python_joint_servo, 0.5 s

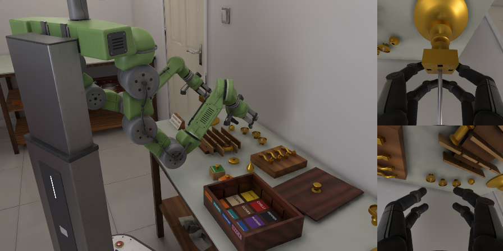R joints 26 -4 31 112 60 -123 -63, 543 -345 925, 67 -1 -74, 2 100 0, 52, tips 19 -34 147, 18 34 147, -18 34 146, -18 -34 146. L joints -17 25 28 71 36 -96 -70, 718 -24 930, 62 -31 -72, 45 89 1, 51, tips 19 33 147, 18 -34 147, -18 -6 140, -18 5 140. Torso joints 618. Base. Camera -603 -954 1495, 71 57 -42, 62 -79 -2
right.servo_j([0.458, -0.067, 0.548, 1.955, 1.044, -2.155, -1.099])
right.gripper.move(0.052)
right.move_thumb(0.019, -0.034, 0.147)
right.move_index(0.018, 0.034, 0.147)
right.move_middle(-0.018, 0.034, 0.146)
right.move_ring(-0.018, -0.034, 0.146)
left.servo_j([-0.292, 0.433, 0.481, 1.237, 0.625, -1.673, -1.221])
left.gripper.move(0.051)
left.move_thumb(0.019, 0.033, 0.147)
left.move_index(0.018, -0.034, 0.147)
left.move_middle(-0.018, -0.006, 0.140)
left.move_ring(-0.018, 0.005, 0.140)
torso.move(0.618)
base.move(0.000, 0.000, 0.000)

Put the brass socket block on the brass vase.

right.servo_j([0.458, -0.067, 0.547, 1.956, 1.043, -2.154, -1.100])
right.move_middle(-0.018, 0.034, 0.147)
left.servo_j([-0.291, 0.424, 0.493, 1.247, 0.632, -1.693, -1.211])
left.gripper.move(0.053)
left.move_thumb(0.019, 0.034, 0.147)
left.move_index(0.018, -0.035, 0.147)
left.move_middle(-0.018, -0.007, 0.140)
left.move_ring(-0.018, 0.007, 0.140)
